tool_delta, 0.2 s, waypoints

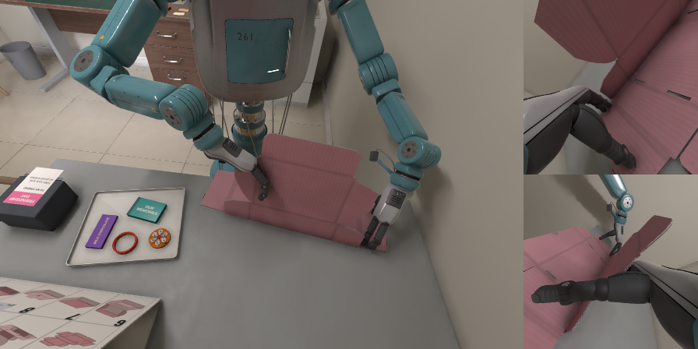R -26 469 342, 2 98 -18, 96 -6 -27, 96, tips 93 -14 91, 21 105 123, 5 100 125. L 326 577 305, 0 100 -3, 46 3 89, 95, tips 15 8 124, 21 -101 126, 4 -103 125. Base. Camera 1333, 4 77 63, 100 -5 0

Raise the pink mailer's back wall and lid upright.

R501506494502500499482t422514534i500483502m499490500 L501505516497501500485t498493501i500500500m499498501 B500500500
